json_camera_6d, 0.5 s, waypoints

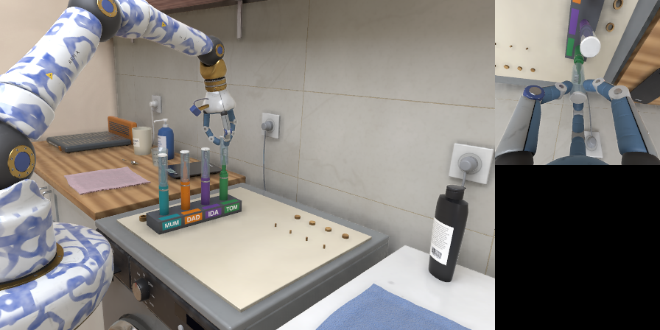R -67 -72 1080, 12 91 41, -36 -34 87, 18, tips 0 -17 145, 16 9 146, -13 9 145. Base. Camera 441, 3 -96 -26
{"arm": {"position": [-0.067, -0.072, 1.080], "rotation": [-0.925, 0.252, -0.284, -0.360, -0.342, 0.868], "gripper": 0.018, "thumb": [0.000, -0.017, 0.145], "index": [0.016, 0.009, 0.146], "middle": [-0.013, 0.009, 0.145]}, "base": [0.000, 0.000, 0.000]}

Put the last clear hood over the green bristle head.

{"arm": {"position": [-0.069, -0.042, 1.089], "rotation": [-0.925, 0.253, -0.284, -0.360, -0.343, 0.867], "gripper": 0.023, "thumb": [0.001, 0.012, 0.126], "index": [-0.020, -0.014, 0.112], "middle": [0.018, -0.011, 0.118]}, "base": [0.000, 0.000, 0.000]}
